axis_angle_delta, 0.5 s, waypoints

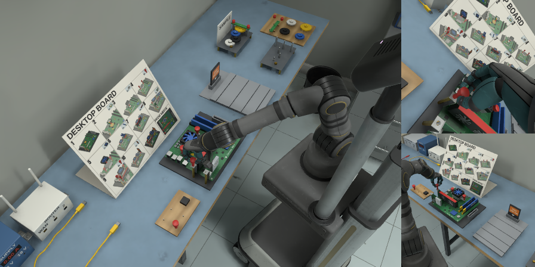R 343 370 123, -3 0 -100, 96 28 -3, 14, tips 12 26 104, 21 52 105, 5 53 105. Base. Camera -178 807 1157, 45 -41 -79, -67 -74 0

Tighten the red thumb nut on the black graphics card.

position: 0.2 0.0 0.1; rotation: -0.01 -0.02 -1.00 70.2; gripper: 0.0; thumb: 0.2 0.8 -0.2; index: -0.1 -0.5 -0.1; middle: 0.1 -0.6 -0.2
base: 0.0 0.0 0.0
